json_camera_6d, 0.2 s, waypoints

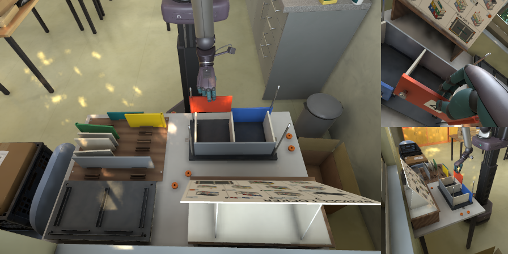R 91 -130 964, 11 60 79, -4 80 -60, 3, tips 15 36 125, 24 54 126, 6 55 125, -11 43 56, -22 42 51. Base. Camera 917, -6 -57 -82
{"arm": {"position": [0.091, -0.130, 0.964], "rotation": [0.993, -0.030, -0.114, -0.044, 0.801, -0.597], "gripper": 0.003, "thumb": [0.015, 0.036, 0.125], "index": [0.024, 0.054, 0.126], "middle": [0.006, 0.055, 0.125], "ring": [-0.011, 0.043, 0.056], "little": [-0.022, 0.042, 0.051]}, "base": [0.000, 0.000, 0.000]}

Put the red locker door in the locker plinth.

{"arm": {"position": [0.094, -0.099, 1.008], "rotation": [0.994, -0.018, -0.110, -0.052, 0.801, -0.596], "gripper": 0.000, "thumb": [0.016, 0.050, 0.120], "index": [0.023, 0.048, 0.123], "middle": [0.006, 0.048, 0.122], "ring": [-0.010, 0.042, 0.056], "little": [-0.021, 0.040, 0.052]}, "base": [0.000, 0.001, 0.000]}
